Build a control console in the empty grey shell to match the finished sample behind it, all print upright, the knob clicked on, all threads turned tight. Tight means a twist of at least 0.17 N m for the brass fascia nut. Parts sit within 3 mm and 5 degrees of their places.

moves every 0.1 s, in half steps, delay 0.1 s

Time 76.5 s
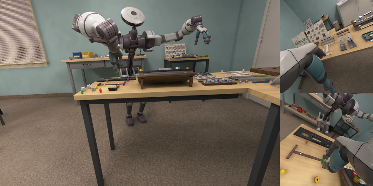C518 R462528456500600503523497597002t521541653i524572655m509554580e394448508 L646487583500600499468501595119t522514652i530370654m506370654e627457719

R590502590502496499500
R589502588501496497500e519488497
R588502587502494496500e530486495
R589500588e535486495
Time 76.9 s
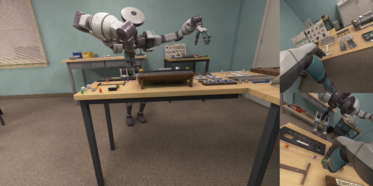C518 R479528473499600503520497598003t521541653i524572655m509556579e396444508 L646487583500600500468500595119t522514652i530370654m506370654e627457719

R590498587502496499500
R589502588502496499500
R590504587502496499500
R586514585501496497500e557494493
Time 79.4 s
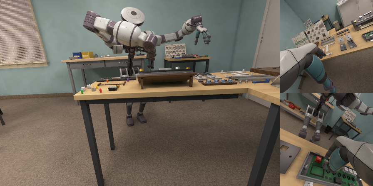C518 R516541508501600504518496598003t521541653i524572655m509556579e417446504 L646487583500600499468501595119t522514652i530370654m506370654e627457719

hold
Rt500499500i500501500
Ri500501500
Rt500495500i499505500m500500501
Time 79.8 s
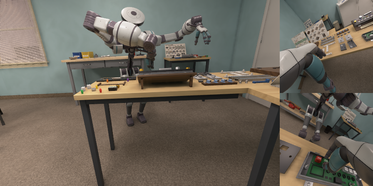C518 R516541508501600504518496598006t521539653i524574655m509556579e417446504 L646487583500600499468501595119t522514652i530370654m506370654e627457719

Rt501493500i499509499m500501504
Rt501495500m500498508
Rt500498500i498508500m500496507
Rt500501500i499503500m499499507
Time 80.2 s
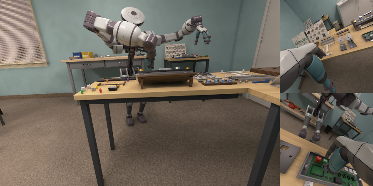C518 R516541508501600504518496598015t522533653i523581654m509556583e417446504 L646487583500600499468501595119t522514652i530370654m506370654e627457719

Ri500500501m499500506
R500494500m500502504
R500484500m500500503
R500472493500488500500m500500502
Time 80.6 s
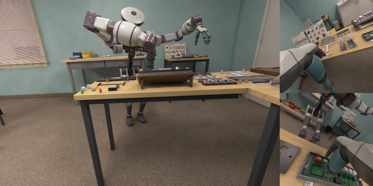C518 R516541508501600504518496598015t522534653i523583655m508554591e417446504 L646487583500600499468501595119t522514652i530370654m506370654e627457719

R499464484500468500500e530482502
R500466469501446502500e559486500
R498476456499428503500
R499490449499414503500
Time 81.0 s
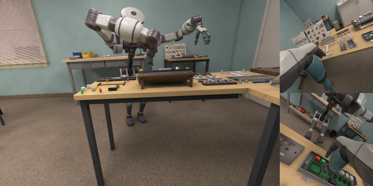C518 R515534505501600504496496600014t522534653i523583655m508554593e422443504 L646487583500600499468501595119t522514652i530370654m506370654e627457719

R498498444499408503500
R497502443499406503500e575496507
R497502443498406504500
R497506443498412504500
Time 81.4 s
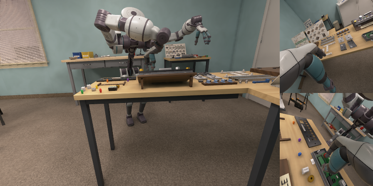C518 R514533493499600504435496576014t522534653i523583655m508554593e438445504 L646487583500600500468500595119t522514652i530370654m506370654e627457719

R497514443497424502500
R497518454497448502500
R497518476497476502500
R499512494
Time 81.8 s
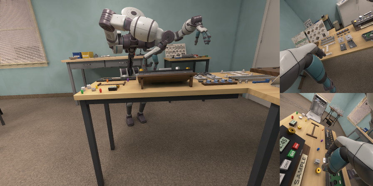C518 R514535481496600503405496531014t522534653i523583655m508554593e445445505 L646487583500600500468501595119t522514652i530370654m506370654e627456719

R500506500
hold
hold
hold
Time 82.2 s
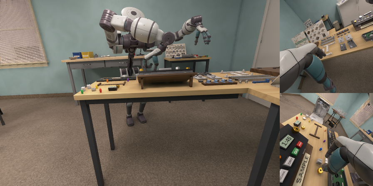C518 R513536480496600501404495529014t522534653i523583655m508554593e445445505 L646487583500600499468501595119t522514652i530370654m506370654e627456719

R497506495
R494514490500498500500
R490528485e499510498
R490536485e501512497
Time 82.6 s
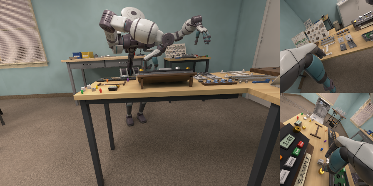C518 R512539479496600501404495528014t522534653i523583655m508554593e445446505 L646487583500600499468501595119t522514652i530370654m506370654e627456719

R494530490
R498516497
R499510503
hold
